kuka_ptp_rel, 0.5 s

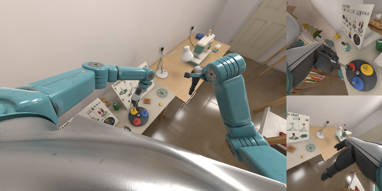R joints 36 15 -34 117 12 -107 39, 456 -123 1343, 0 0 -100, 100 0 0, 96, tips 15 -12 123, 21 106 124, 4 106 125. L joints 63 14 -95 57 92 -98 -150, 375 160 1133, 0 0 -100, 97 -26 0, 13, tips 15 -33 124, 24 -61 125, 6 -61 125. Torso joints 688. Base. Head 17 58. Camera 77 21 1732, 51 16 -84, 30 -95 0

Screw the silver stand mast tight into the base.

R: PTP_REL {A1 -0.06, A2 0.04, A3 0.01, A4 0.09, A5 0.00, A6 0.00, A7 0.01}
L: PTP_REL {A1 -6.61, A2 14.51, A3 11.99, A4 9.12, A5 10.21, A6 17.91, A7 37.76}
L: GRIP(19.4)
L: SET_thumb({thumb_x -1.1, thumb_y 3.9, thumb_z 0.3})
L: SET_index({index_x 1.2, index_y -4.0, index_z 0.3})
L: SET_middle({middle_x 0.0, middle_y -5.2, middle_z 0.3})
